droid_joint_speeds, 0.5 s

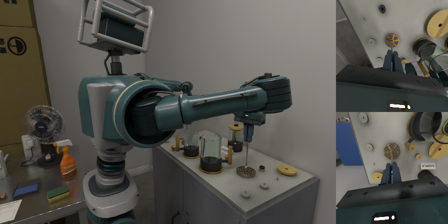R joints 102 33 -103 86 -80 85 -142, 517 -163 175, 0 0 -100, -23 97 0, 5. L joints 100 49 -103 97 -85 84 -159, 483 248 152, 0 0 -100, -43 -90 0, 5. Torso joints 483. Base. Camera -146 -695 487, 46 86 -23, 88 -48 -2

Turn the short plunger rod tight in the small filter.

[0.01, 0.00, -0.03, 0.01, 0.01, -0.03, 0.79, 1.00, 0.04, 0.00, -0.05, 0.02, 0.01, -0.03, 0.81, 0.82, 0.000, 0.000, 0.000, 0.000]
